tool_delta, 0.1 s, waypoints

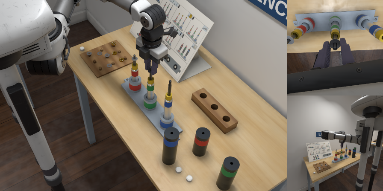R 31 851 874, 0 100 0, 68 0 -73, 22. Base. Camera 1074, 0 75 66, 100 0 0

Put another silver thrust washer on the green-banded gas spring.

R500500500500500500510 B501499500
